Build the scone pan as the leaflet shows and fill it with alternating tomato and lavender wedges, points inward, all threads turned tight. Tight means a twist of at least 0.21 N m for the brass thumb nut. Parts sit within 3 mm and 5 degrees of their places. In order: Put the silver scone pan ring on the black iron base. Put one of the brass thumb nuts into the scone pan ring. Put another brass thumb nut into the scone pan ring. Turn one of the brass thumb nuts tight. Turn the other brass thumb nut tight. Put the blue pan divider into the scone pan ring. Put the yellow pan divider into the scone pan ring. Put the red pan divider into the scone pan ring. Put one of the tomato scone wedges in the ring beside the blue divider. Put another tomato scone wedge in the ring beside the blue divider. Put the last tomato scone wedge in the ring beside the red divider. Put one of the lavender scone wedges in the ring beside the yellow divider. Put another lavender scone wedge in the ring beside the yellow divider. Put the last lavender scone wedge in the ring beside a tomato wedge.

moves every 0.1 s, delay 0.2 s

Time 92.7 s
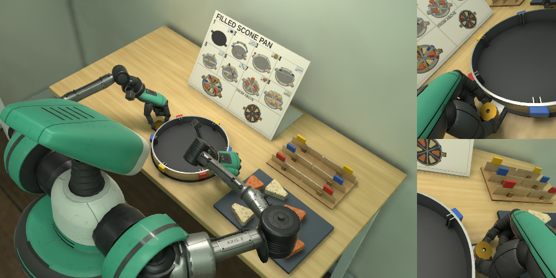C548 R517777467495597524598500518012t514528624i516566625m506543566r490541559l479540553e543724379 L460778518504597476402499480012t516472624i516434625m506456567r490460560l479460554e361749488

R500499499i501490497r500501498l500501499 Lt500485495i502513496l500499498
R500499500500499500500t501505499i500495499r500500499 L501499500500499500500t500492498i501507498r500500499l500500499
R500499500500497500500t499500500i500500501m500499501r500500501l500499501 L500499500500497500500t500499500i500501500m500500502r500501502l500501501
R501499500500485500500t499499500i500501500l500499501 L499499500500484500500t501500500i500499500m500500502
R502500500500464501500t500499500i501501500e512493465 L499500499500464500500t500501500i500498500e482502487
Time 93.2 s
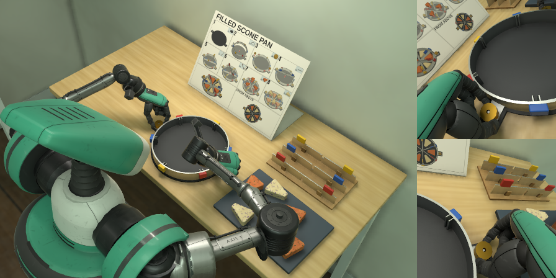C548 R517777467496597524598500518013t514527624i515567625m506544564r490542557l478541552e542724381 L461778518504597476402500481014t515474624i515434625m507456564r490459557l478459552e362749488

R502500500500450501500t500499500i501502500 L498500498500451501500t500501500i500498500e489520480
R502499499500447501500t500498500i500502500 L498499497500447500500t500501500i500498500e499525482
R502500500501449501500i500501500e505490467 L499499498501449500500
R501499501501454501500t500499500 L499500499501454501500
R501499502501459501500t500499500 L499500499501459501500
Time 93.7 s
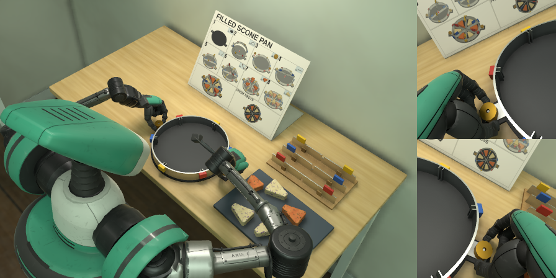C548 R517777467480597511553501585018t514524624i516570626m506543565r490542558l478540552e547720362 L460778517521597487448500414018t515476624i515430625m506456566r490460559l478460553e358756480

R501499502501466501500m500500503r500500502l501500502 L500500499500466501500t500502500m500500504r500500502l500500503e526513506
R501499501501481501500 L501499499500481501500t500501500m500500506
R500499500501493501500t501500500m500500505r500499504l501499504 Lm500500506
Ri499500500m500500505r500499505l500499504 L499500499500499500500m500500504r500500502l501500502
Rm500500505r500499505l500499504
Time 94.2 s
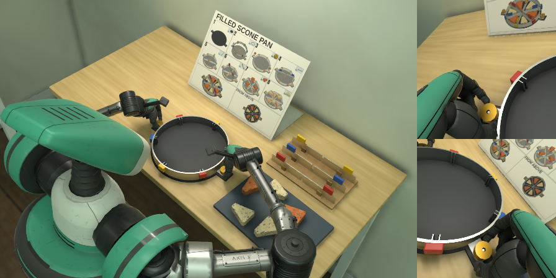C548 R517777467476597501508501600018t514523624i516570626m506543567r490542560l479540554e547718360 L461777518524597498493500400019t515477624i515430625m507457570r490460561l478460556e367761482

Rm500501503r500499503l500500502 Lm500500502r500500502l500500502
R500500500500501500500t500504500i500495499m500501503r500500502l500500502 Lt500496500i500502500r500500504l500501503
R500500500500503500500t501506499i501492498l500500501e500496501 L500500500500502501500t500495500i500503500
R500500500500509500500t502520495i503479494m500500499r499501498l500500499e500498500 L500500500500509501500i500504500
R499500498500522500500t503529489i505470488m500500497r500500497l501500497 L500500501500522500500i500501500
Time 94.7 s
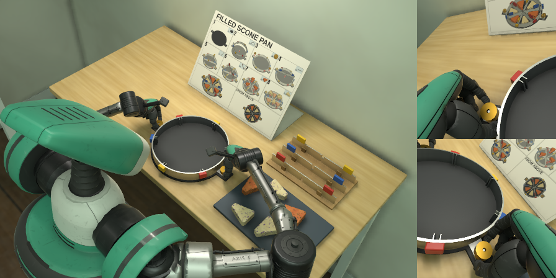C548 R517777467476597502509500600015t515526624i515568625m506543574r491540566l479539559e547718360 L460778518524597498493500400015t515474624i515431625m507457574r490460565l478461559e367761482

R499500497499534500500t503529489 L500500501500534499500t501485496i502514496m500500498r500500498l501499498
R499499498500541499500t503530488i505470487m500500497r500500497l501501497 L500499501500541499500t502473490i504525491m500500497r500500497
R498499498500546499500t503528489m500500497r500500497 L500499502500547499500t502469488i504529489m500500497l501500497
R498499498500551499500t503526490i504473489m500500497l500500498 L501499502500551499500t502471489m500500497r500500497l500500497e495482509
R498499499500554499500t505522492i501475490m500500497r500500497l500500498 L502498502500553499500t502473489i504528489m500500497r500500497
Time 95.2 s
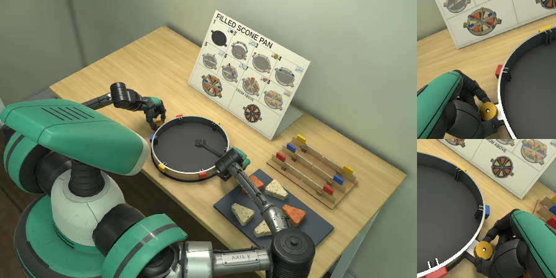C548 R517777467480597514559500581011t514529623i518566625m507544570r490540562l479540556e547719361 L460778517519597486443499418011t516471624i516433625m507457572r490460564l479460558e358754482

R498499500500551499500t505520494i500477492m500500497l500500498e486506549 L502498502499551499500t501476492i504524492m500500497r500500497l500500498
R498498500500532499500t504518494i502480493m500500497r500501497l500501498 L502497501499533498500t501479493i500520493m500500497r500500497l501499498
R499498500499512499500i500481494m500500497l500501498 L503497499t505478493i495521492m500500497l501499498
Rt504516496i502483495m500501498 Lt505480493i499520493m500500497r500499497l500499498
Rt503515496i502484495m500501498r499501499l500501499 Lt505482495i500516495m500500497l500500498
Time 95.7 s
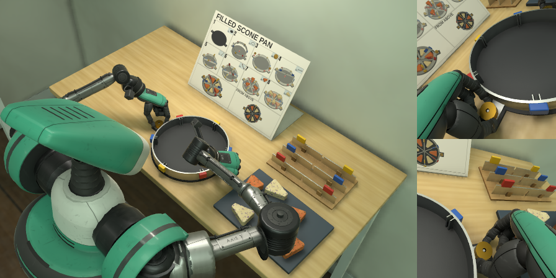C548 R517777467496597524599500517012t515528624i515566625m507544565r490541557l479541552e542723381 L460778518504597476402499482011t514472624i517434625m507456567r491460559l479460554e363750488

Rt502515496 Lt504485496i500513496m500499498l500499498
Rt501514496i502485496r499501499 Lt503487497i501510497m500499498r499499499
Rt502515496r500501499 L500498500t501489497i501508498m500499499l500499499
Rt502517495i503483495 Lt501490497i501506498r499499499
Lt501491498r500499499
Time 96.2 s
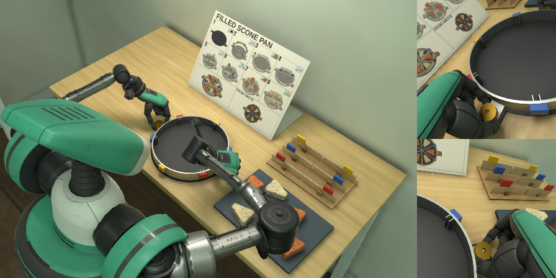C548 R517777467496597524599500516013t516527624i515566625m507545563r490542556l478542551e542723381 L461778518504597476402500482014t517473624i515433625m507455563r490458556l478458551e363750488

Rt502518495i503481494 Lt501488497i501508498r500498499
Lt501484495i502513496
Lt502479494i503517495
R500498499500499500500t501509498i502490498 L500498500500499500500t501490498i501509498r500501500
R500498499500497500500t501500500i501500500 L500498500500497500500t500501500i500499500r500501500
R500498500500485500500t500499500i500501500 L499499500500485500500t500502500e490499495
R501499500500464501500t500499500i500502500 L498499499500465501500t500502500i500498500e483504486
R502500500500451501500t500498500i500502500 L498500497500451501500i499498500e485512482
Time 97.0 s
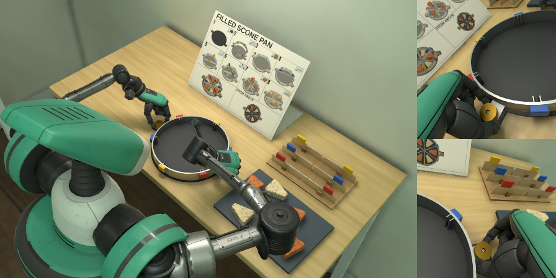C548 R517777467494597523597500526015t516526624i515568625m507545563r490542556l478542551e543722378 L461778518507597476404500472016t516475625i515433625m507455563r490458556l478458551e361750487

R502499499501447501500 L498500497501447500500t500501500i500499500
R501500500501449501500e506491467 L498501498501449500500e506517492
R501499502501455501500 L499500499500455501500
R501499502501460501500e501491491 L500500499500460501500
R501499501501466501500 L500500498500465501500t500501500m500500501e525512506
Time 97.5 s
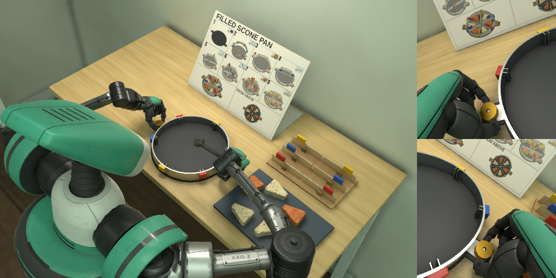C548 R517777467478597508539501592018t516524624i515570626m507545563r490542556l478542551e547718360 L460777518523597490462500407018t516476625i515430625m507455563r490458556l478458551e360757481

R502499501501480501500m500500501r500500501l500500501 L500500498500479501500m500501505r500501502l501502503
Rm500499505r500500503 Lt499501500m500500506r500502506l500502505
Rt499499500m500498507r500499503l501498505 L499501499m500500506
R499499500500500500500m500499507r500498507l500499503 Lm500500505l500500503
Rt499503500i500496500m500500507r500498508l501498507 Lt499496500i500502500m499501506r500500505l501500504
